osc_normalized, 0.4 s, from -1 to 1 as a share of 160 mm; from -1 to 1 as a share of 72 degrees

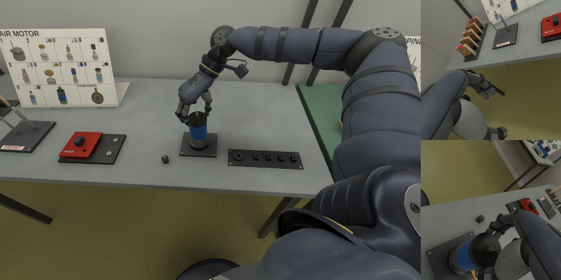R 501 -224 137, -1 -2 -100, 0 100 -2, 53, tips 15 12 124, 24 80 125, 7 79 125, -9 41 58, -21 41 53. L 435 431 223, 0 -1 -100, -100 0 0, 56, tips 15 -11 124, 24 -82 126, 7 -82 125, -10 -41 66, -21 -39 59. Base. Head -31 50. Camera 116 -40 529, 55 -33 -76, -52 -86 0

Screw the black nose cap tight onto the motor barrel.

[0.001, -0.008, 0.000, 0.003, -0.003, -0.507, 0.21, 0.000, 0.000, 0.000, 0.000, 0.000, 0.000, 0.000, 0.000, 0.000, -0.003, 0.005, -0.009, -0.002, 0.005, -0.011, 0.000, 0.000, 0.000, 0.000, 0.000, 0.000, -0.16, 0.000, 0.000, 0.000, 0.000, 0.000, 0.000, 0.000, 0.000, 0.000, 0.000, 0.000, 0.000, 0.000, 0.000, 0.000, 0.000, 0.000, 0.000, 0.000, 0.000]
